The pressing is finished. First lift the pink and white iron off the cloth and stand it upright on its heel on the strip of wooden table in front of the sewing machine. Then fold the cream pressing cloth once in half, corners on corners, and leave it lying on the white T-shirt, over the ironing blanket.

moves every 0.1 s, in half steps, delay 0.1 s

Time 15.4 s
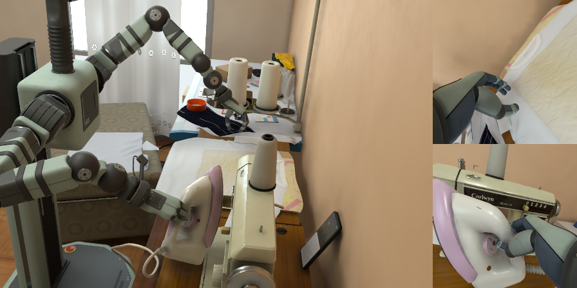C528 R489669471544579543581485444000t514534602i519547604m507542603r491537547e381644449 L527678624500600500400500509030t513482604i520440606m505439605r491466556e450586650

R505510509508500499500
R504514507510502499500
R499512498511502496500
R491508492512502492500t502526486m498492495
R485504486517500488500
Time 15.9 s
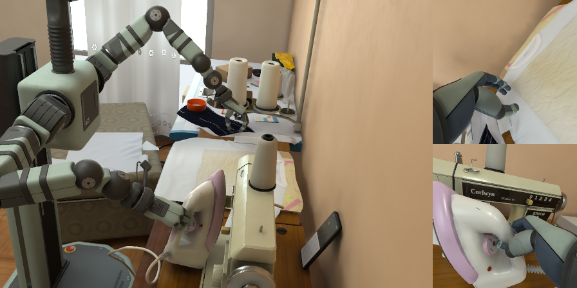C528 R490674472544576548581489442000t513533603i519547604m507542603r491537547e381644448 L527678624500600500400500509030t513482604i520440606m505439605r491466556e450586650

R482502483520500485500
R480502479522500484500
R480504479522500484500
R483504480524500484500
R481506481524500484500
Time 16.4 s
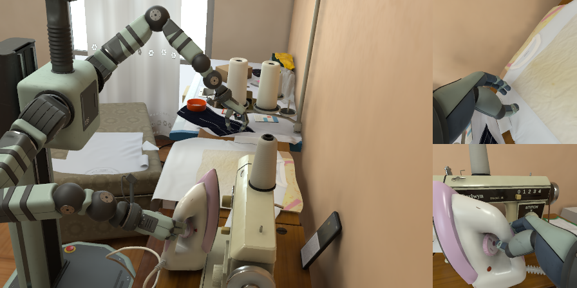C528 R487675466553560560579490440000t513534602i519548604m507542603r491537546e372656453 L527678624500600500400500509030t513482604i520440606m505439605r491466556e450586650

R482510483522500484500
R484510482524500484500
R484510484524498484500
R484512484524498484500e491538524
R485512486524500484500e493538523
